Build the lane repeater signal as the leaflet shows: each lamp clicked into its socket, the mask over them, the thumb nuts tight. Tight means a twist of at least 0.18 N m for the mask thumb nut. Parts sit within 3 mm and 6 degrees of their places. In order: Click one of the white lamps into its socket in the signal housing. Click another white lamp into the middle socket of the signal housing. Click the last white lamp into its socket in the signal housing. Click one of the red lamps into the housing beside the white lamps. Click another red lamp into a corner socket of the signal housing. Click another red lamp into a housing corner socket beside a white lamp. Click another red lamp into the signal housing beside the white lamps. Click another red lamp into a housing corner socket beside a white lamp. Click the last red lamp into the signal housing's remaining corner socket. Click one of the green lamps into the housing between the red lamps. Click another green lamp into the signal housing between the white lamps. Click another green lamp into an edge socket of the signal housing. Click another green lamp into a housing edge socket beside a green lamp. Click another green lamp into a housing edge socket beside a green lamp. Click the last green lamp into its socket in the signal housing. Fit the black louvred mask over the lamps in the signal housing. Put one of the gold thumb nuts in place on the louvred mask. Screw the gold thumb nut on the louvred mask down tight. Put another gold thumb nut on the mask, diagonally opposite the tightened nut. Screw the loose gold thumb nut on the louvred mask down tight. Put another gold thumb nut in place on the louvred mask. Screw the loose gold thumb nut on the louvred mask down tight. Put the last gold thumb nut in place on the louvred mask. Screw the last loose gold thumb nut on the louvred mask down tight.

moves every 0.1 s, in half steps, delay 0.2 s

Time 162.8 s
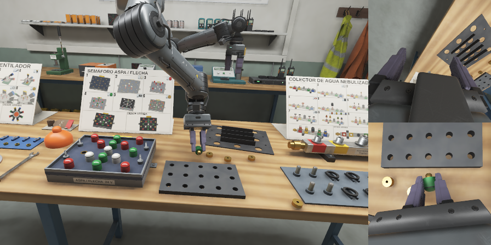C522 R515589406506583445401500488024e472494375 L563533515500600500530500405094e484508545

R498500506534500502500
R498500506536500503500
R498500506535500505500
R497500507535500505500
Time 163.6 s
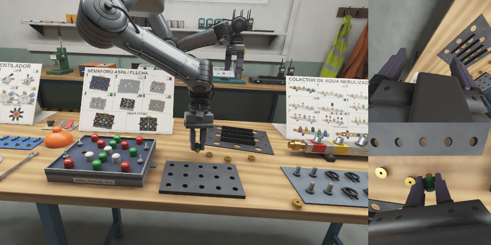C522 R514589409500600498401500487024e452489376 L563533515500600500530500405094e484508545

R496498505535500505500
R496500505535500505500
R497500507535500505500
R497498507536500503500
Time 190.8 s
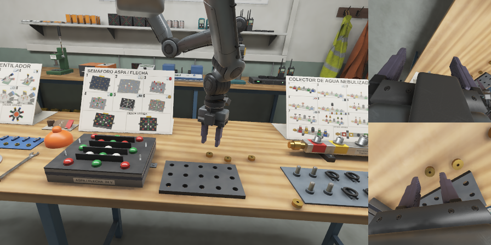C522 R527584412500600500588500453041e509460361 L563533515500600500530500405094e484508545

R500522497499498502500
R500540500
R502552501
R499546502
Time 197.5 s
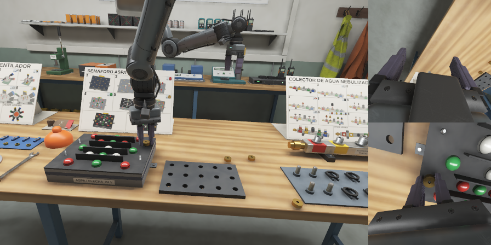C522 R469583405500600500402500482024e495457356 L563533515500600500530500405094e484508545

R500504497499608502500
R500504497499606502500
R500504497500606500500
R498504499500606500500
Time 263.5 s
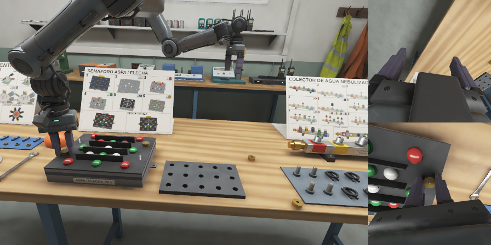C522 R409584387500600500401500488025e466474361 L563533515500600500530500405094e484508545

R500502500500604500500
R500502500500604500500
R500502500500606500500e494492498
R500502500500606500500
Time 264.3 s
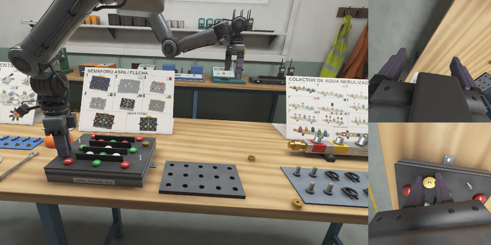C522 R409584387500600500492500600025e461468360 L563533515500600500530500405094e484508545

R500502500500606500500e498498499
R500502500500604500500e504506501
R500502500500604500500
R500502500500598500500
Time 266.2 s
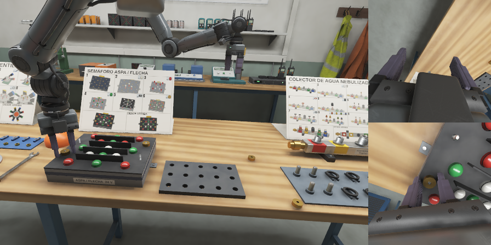C522 R409584387500600500569500572034e461468360 L563533515500600500530500405094e484508545

R500500500500394500500
R500500500500396500500e515514504
R500500500500396500500
R500500500500394500500
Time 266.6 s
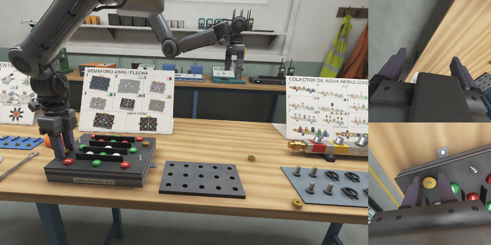C522 R409584387500600500495500600034e463471360 L563533515500600500530500405094e484508545

R500500500500394500500
R500500500500396500500
R500500500498396499500e512514504
R500500500498394499500
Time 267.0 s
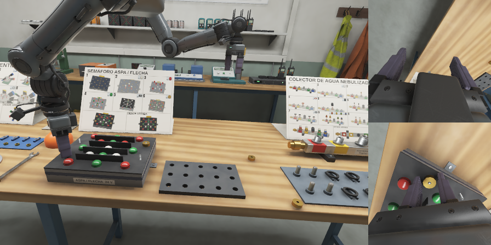C522 R409584387500600500425500566034e465473361 L563533515500600500530500405094e484508545

R500500500500394500500
R500500500499396502500
R500500500500396500500e512516507
R499500502500396500500
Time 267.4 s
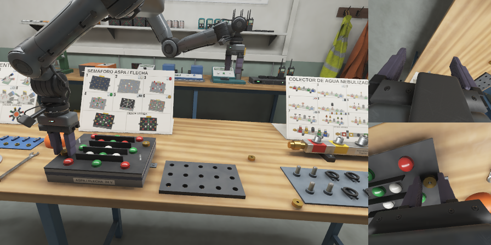C522 R409584387500600500400500491034e468475362 L563533515500600500530500405094e484508545

R500500500500394500500
R500500500500394500500
R500500500500396500500
R500500500500396500500e512518510
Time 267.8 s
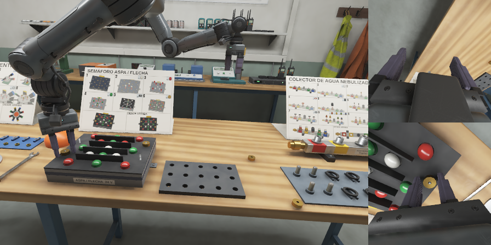C522 R409584387500600500437500422034e470478363 L563533515500600500530500405094e484508545

R500500500500394500500
R502502501500394500500
R500500500500396500500e502502501
R498500499500396500500
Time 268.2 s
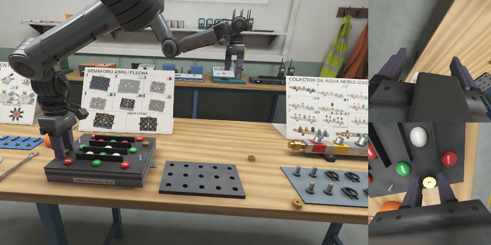C522 R409584387500600500513500401034e472482365 L563533515500600500530500405094e484508545

R498500499500402500500
R500500503500438500500
hold
hold
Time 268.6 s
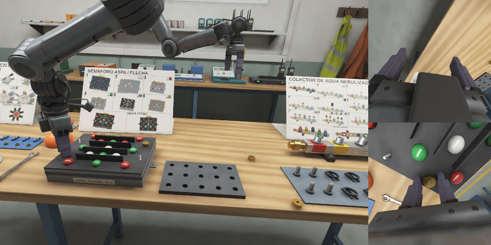C522 R409584387500600500576500435034e473483366 L563533515500600500530500405094e484508545

R500500497500500500466
hold
R500500500
hold
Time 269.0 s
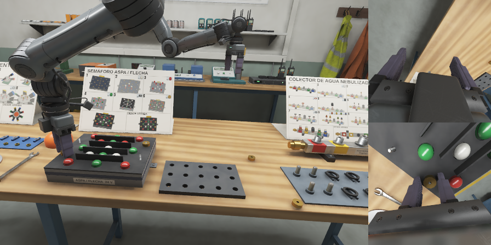C522 R409584387500600500579500438034e473483366 L563533515500600500530500405094e484508545

hold
hold
R500500500500508500500
R500500500500546500500
R500500500500586500500
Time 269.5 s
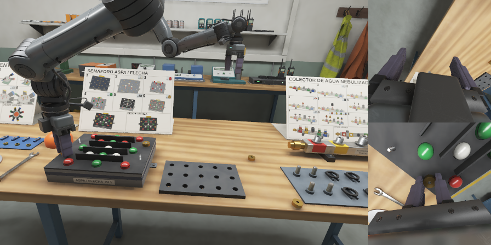C522 R409584387500600500578500438025e473483366 L563533515500600500530500405094e484508545

R502500501500602500500
R502500501500604500500
R500500500500604500500e494490495
R500500500500604500500
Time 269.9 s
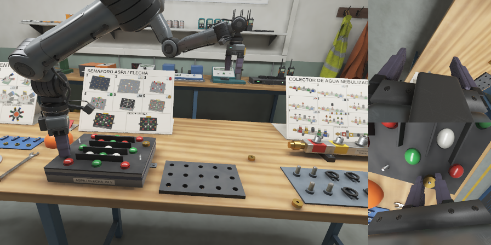C522 R409584387500600500516500401025e471479364 L563533515500600500530500405094e484508545

R500500500500604500500
R500500500500606500500
R500500500500606500500
R500500500500606500500
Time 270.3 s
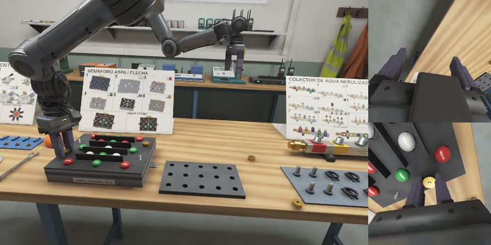C522 R409584387500600500449500414025e469477363 L563533515500600500530500405094e484508545

R500500500500604500500e493492497
R500500500500604500500
R500500500500606500500
R500500500500606500500
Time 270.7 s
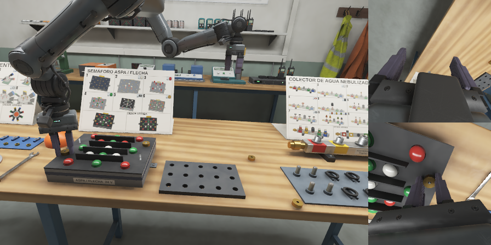C522 R409584387500600500401500487025e467474362 L563533515500600500530500405094e484508545

R500500500500604500500
R500500500500604500500e491494498
R500502500500606500500
R500502500500606500500
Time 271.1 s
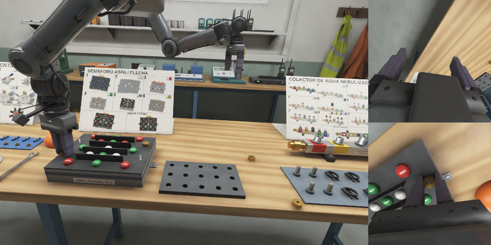C522 R409584387500600500416500555025e464471361 L563533515500600500530500405094e484508545

R500502500500606500500
R500502500500604500500
R500502500500604500500
R500502500500606500500e491492498
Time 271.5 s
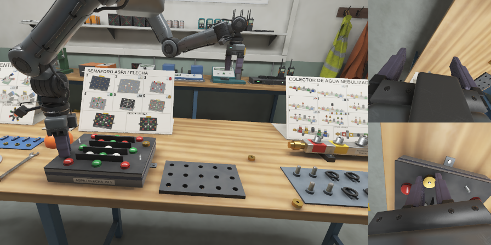C522 R409584387500600500482500598025e461469360 L563533515500600500530500405094e484508545

R500502500500606500500e500500500
R500502500500606500500
R500502500500606500500e496496499
R499500502500600500500
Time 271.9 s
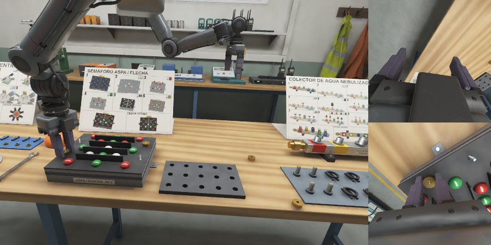C522 R409584387500600500558500582025e460467360 L563533515500600500530500405094e484508545

R500500500500564500500
hold
hold
hold
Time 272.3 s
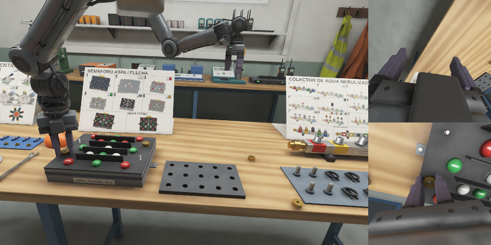C522 R409584387500600500593500538025e459466359 L563533515500600500530500405094e484508545

R500500500500502500515
R500500500500502500511
hold
hold
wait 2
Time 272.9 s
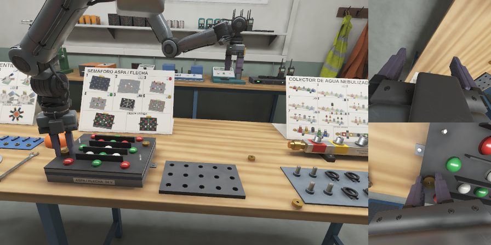C522 R409584387500600500593500537032e459466359 L563533515500600500530500405094e484508545

R502488501
R504466501e522492492
R517454501500496500500e537488489
R540460504500490500500
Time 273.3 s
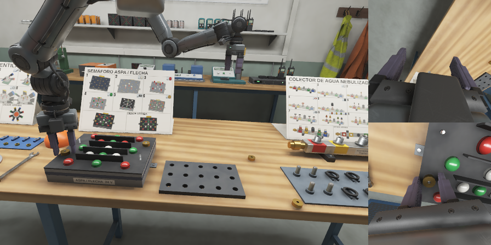C522 R410581387500600500593500537036e461465359 L563533515500600500530500405094e484508545

R558474508500482500505
R566484510500472500500
R575492512500466500500
R588498512500464500500
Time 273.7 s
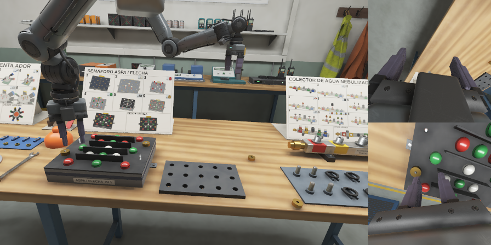C522 R423574389500600500585500552036e472461355 L563533515500600500530500405094e484508545

R595500513500464500500
R597500514500466500500
R594500514500466500500
R594500514502464501500
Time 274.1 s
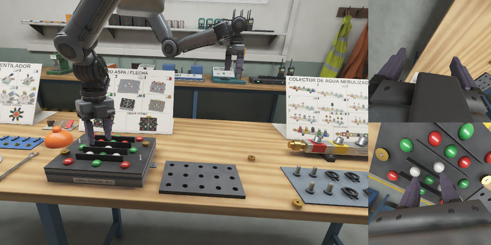C522 R442574391500600499570501571041e485455354 L563533515500600500530500405094e484508545

R595500513502464501500
R595500513500466500500
R595500513500466500500
R595500513500464500500
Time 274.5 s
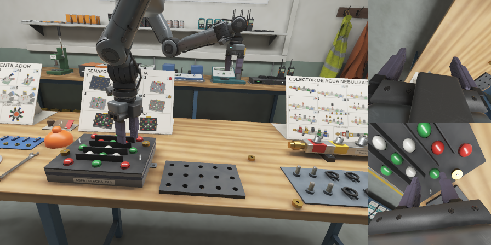C522 R463574394500600499549501587041e496447354 L563533515500600500530500405094e484508545

R595500513500464500500
R594500514502466501500
R594500514502466501500
R595500513500464500500
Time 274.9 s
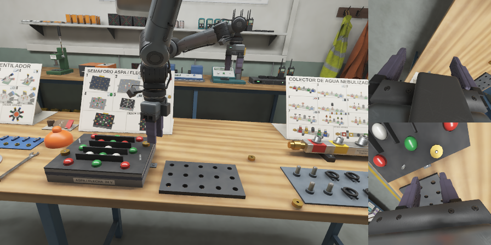C522 R486574397500600500520500598041e503441356 L563533515500600500530500405094e484508545

R595500513500464500500
R595500513500466500500
R595500513500466500500
R594500514500464500500
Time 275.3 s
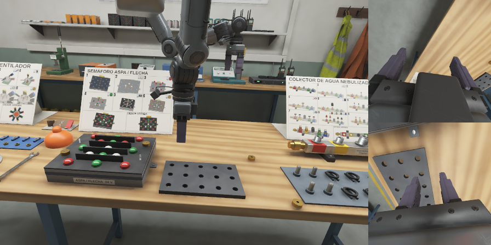C522 R505574400500600500496500600041e506440356 L563533515500600500530500405094e484508545

R594502514499464502500
R594502514499466502500
R595500513500466500500
R595500513500464500500
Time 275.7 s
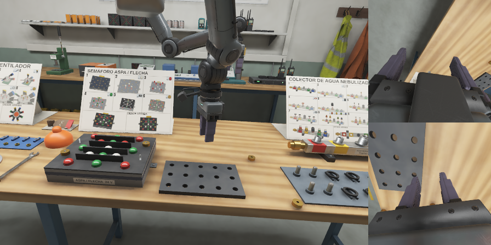C522 R526574403500600500469500595041e506447357 L563533515500600500530500405094e484508545

R594500514500464500500
R594500514500464500500
R588502512500466500500
R578508512498466499500
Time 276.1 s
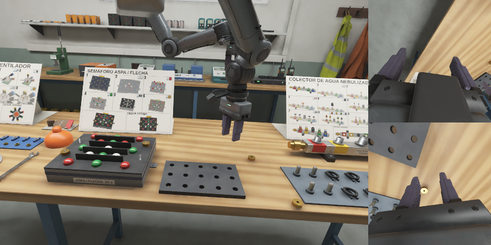C522 R547574406500600500444500583041e508459361 L563533515500600500530500405094e484508545

R569516510498470499500
R558526508500480500500
R540536504500490500500
R519546502
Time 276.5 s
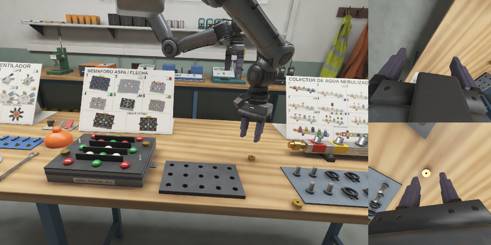C522 R563577408500600500428500569041e513470368 L563533515500600500530500405094e484508545

R504540501498500499500
hold
R501502498
hold
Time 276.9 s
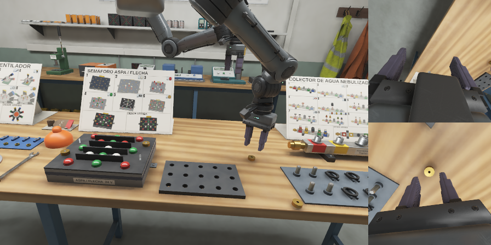C522 R565585408500600500426500568041e514476371 L563533515500600500530500405094e484508545

R500500500
R500504500
R500514500
R500530500
R500548500
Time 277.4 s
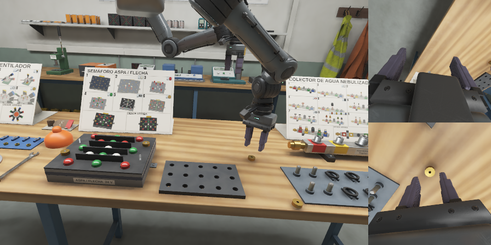C522 R565585408500600500427500568041e514476372 L563533515500600500530500405094e484508545

R500550500
R499540502
R500522500
R501508498
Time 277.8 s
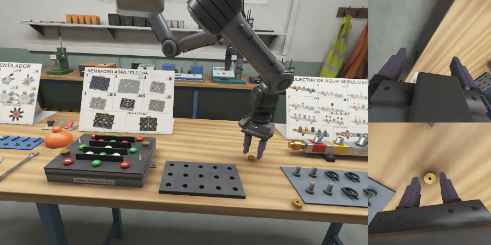C522 R565595408500600500427500568041e515482376 L563533515500600500530500405094e484508545

R500502500
hold
R500500500500500500460
R500500500
hold
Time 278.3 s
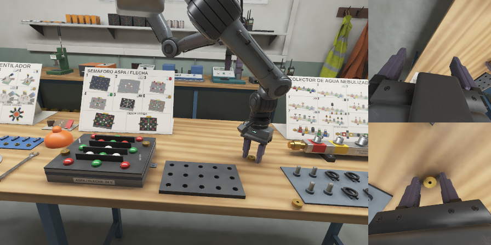C522 R565597408500600500427500568041e515483376 L563533515500600500530500405094e484508545

hold
hold
hold
hold
hold
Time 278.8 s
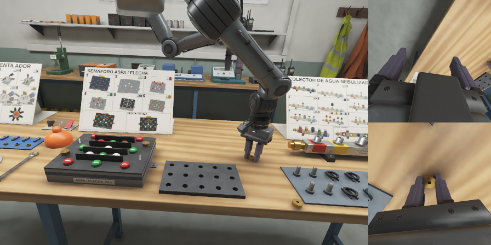C522 R565597408500600500427500568025e515483376 L563533515500600500530500405094e484508545

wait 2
R500474500
R500448500
R500422497
R494410498e502440463
R477426494502496501500
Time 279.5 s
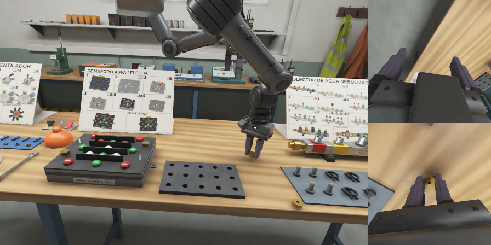C522 R565589408500600500427501568025e514477372 L563533515500600500530500405094e484508545

R458452489502490501500
R442474486502480501500
R439486484500470500500
R431494483500466500500
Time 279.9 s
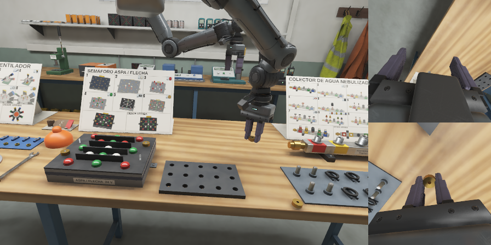C522 R559575406500600500423500564025e511464364 L563533515500600500530500405094e484508545

R423498481500464500500
R417500479500464500500
R415500478502466501500
R415500478502466501500
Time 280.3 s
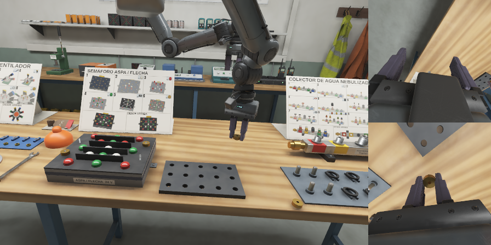C522 R540574402501600500408501538025e508452359 L563533515500600500530500405094e484508545

R415500478500464500500
R414500479500464500500
R415498481500466500500
R415498478500466500500
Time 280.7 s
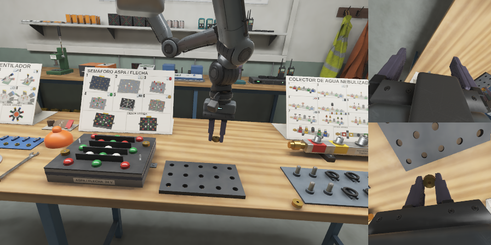C522 R524574398500600500401500515025e506441357 L563533515500600500530500405094e484508545

R415500478500466500500
R415500478500466500500
R414500479500464500500
R414500479500464500500
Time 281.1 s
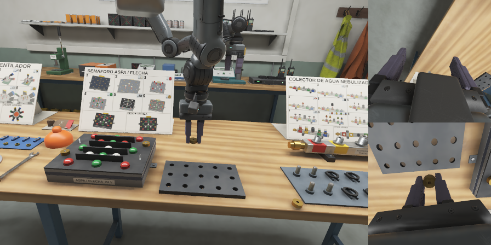C522 R505574393500600500401500489025e506436356 L563533515500600500530500405094e484508545

R415500478500466500500
R420502479501466498500
R425502481501464498500
R434504486500466500500
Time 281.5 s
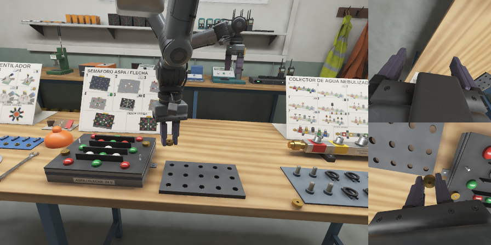C522 R486574388500600500407500463025e505437356 L563533515500600500530500405094e484508545

R446506487500470500500
R455514489500482500500
R462520490500486500500
R478514495500458500500
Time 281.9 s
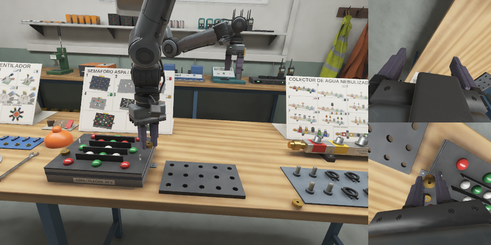C522 R471576385500600500419500441025e501442355 L563533515500600500530500405094e484508545

R493504499500422500500
R500500500500406500500
R502500501500402500500
R502500501500402500500
